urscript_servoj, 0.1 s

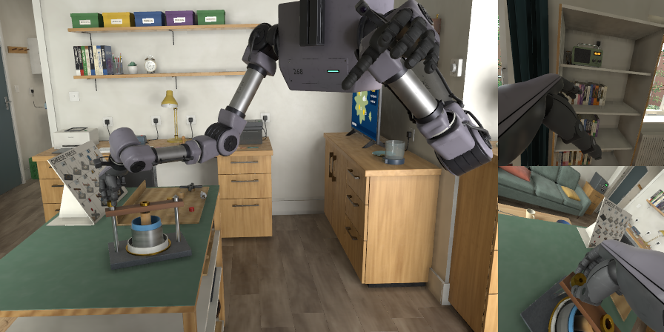R joints 23 11 70 -27 -93 89, 512 -465 195, 1 0 -100, -8 -100 -1, 21, tips 15 29 124, 22 65 125, 5 66 125, -12 42 56, -28 39 51. L joints 19 37 126 2 -74 80, 566 430 598, 79 -15 -59, -46 -78 -42, 96, tips 15 12 123, 26 -105 124, 5 -106 125, -16 -106 122, -40 -102 103. Torso joints 803. Base. Camera 1095 722 607, -69 -68 -24, -70 71 -2
servoj([0.3990, 0.1855, 1.2235, -0.4704, -1.6197, 1.5519]) # right
rq_move(198) # right
set_thumb([0.015, 0.029, 0.124]) # right
set_index([0.022, 0.065, 0.125]) # right
set_middle([0.005, 0.066, 0.125]) # right
set_ring([-0.012, 0.042, 0.056]) # right
set_little([-0.028, 0.039, 0.051]) # right
servoj([0.3336, 0.6533, 2.2067, 0.0270, -1.2959, 1.3988]) # left
rq_move(0) # left
set_thumb([0.015, 0.012, 0.123]) # left
set_index([0.026, -0.105, 0.124]) # left
set_middle([0.005, -0.106, 0.125]) # left
set_ring([-0.016, -0.106, 0.122]) # left
set_little([-0.040, -0.102, 0.103]) # left
set_torso([0.803])
set_base([0.000, 0.000, 0.0000])

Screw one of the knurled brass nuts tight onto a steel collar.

servoj([0.6044, 0.1730, 0.9017, -0.4349, -1.8123, 2.0089]) # right
rq_move(238) # right
set_thumb([0.019, 0.059, 0.112]) # right
set_index([0.021, 0.051, 0.121]) # right
set_middle([0.005, 0.050, 0.118]) # right
set_ring([-0.012, 0.043, 0.056]) # right
set_little([-0.027, 0.040, 0.051]) # right
servoj([0.3330, 0.6563, 2.2071, 0.0307, -1.2956, 1.4004]) # left
set_base([0.000, 0.000, 0.0002])
